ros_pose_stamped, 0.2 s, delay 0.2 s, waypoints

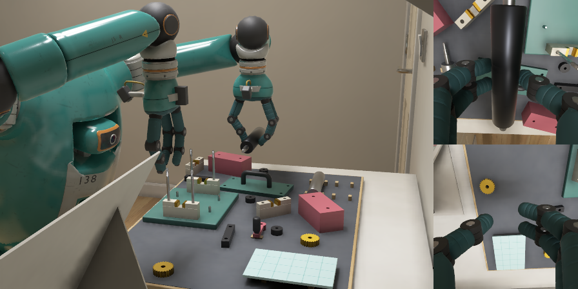R 432 -172 1009, 0 1 -100, -14 99 1, 26, tips 0 -22 146, 12 21 147, -12 21 147. L 471 151 974, 0 0 -100, -99 -14 0, 24, tips 0 20 145, 12 -20 146, -12 -20 147. Base. Camera 898 -932 1285, -42 87 -27, 90 43 -2
right_pose: {position: {x: 0.4317, y: -0.1723, z: 1.0092}, orientation: {x: -0.070, y: 0.998, z: 0.004, w: 0.003}}
right_gripper: {position: 0.0264}
right_thumb: {thumb_x: 0.0000, thumb_y: -0.0223, thumb_z: 0.1455}
right_index: {index_x: 0.0115, index_y: 0.0212, index_z: 0.1467}
right_middle: {middle_x: -0.0115, middle_y: 0.0212, middle_z: 0.1467}
left_pose: {position: {x: 0.4711, y: 0.1505, z: 0.9744}, orientation: {x: -0.753, y: 0.658, z: 0.000, w: 0.003}}
left_gripper: {position: 0.0235}
left_thumb: {thumb_x: 0.0000, thumb_y: 0.0203, thumb_z: 0.1448}
left_index: {index_x: 0.0115, index_y: -0.0204, index_z: 0.1465}
left_middle: {middle_x: -0.0115, middle_y: -0.0202, middle_z: 0.1466}
base: {forward: 0.0000, left: 0.0000, turn_left: 0.000}

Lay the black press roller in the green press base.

right_pose: {position: {x: 0.4314, y: -0.1724, z: 1.0087}, orientation: {x: -0.070, y: 0.998, z: 0.004, w: 0.003}}
right_thumb: {thumb_x: 0.0000, thumb_y: -0.0224, thumb_z: 0.1455}
right_index: {index_x: 0.0115, index_y: 0.0213, index_z: 0.1467}
right_middle: {middle_x: -0.0115, middle_y: 0.0213, middle_z: 0.1466}
left_pose: {position: {x: 0.4296, y: 0.1177, z: 0.9924}, orientation: {x: -0.753, y: 0.658, z: 0.002, w: 0.000}}
left_gripper: {position: 0.0089}
left_thumb: {thumb_x: 0.0000, thumb_y: -0.0039, thumb_z: 0.1327}
left_index: {index_x: 0.0115, index_y: 0.0007, index_z: 0.1381}
left_middle: {middle_x: -0.0115, middle_y: 0.0009, middle_z: 0.1380}
base: {forward: 0.0002, left: 0.0003, turn_left: -0.001}
